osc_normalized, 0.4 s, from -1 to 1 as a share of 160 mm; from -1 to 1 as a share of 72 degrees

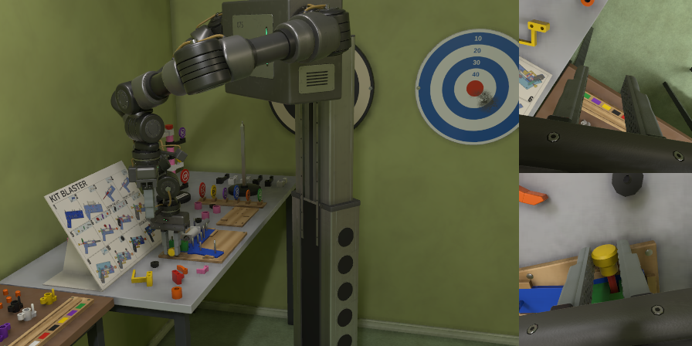R 344 -160 34, 0 0 -100, 67 -74 0, 24. L 499 101 262, 1 0 -100, 42 91 1, 35. Base. Camera 992 1447 716, -50 -83 -25, -85 52 -3

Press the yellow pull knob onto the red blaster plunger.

[-0.015, -0.012, 0.000, 0.000, -0.004, 0.002, 0.37, 0.001, -0.003, -0.002, 0.000, 0.000, 0.000, 0.37, 0.001, 0.000, 0.001]
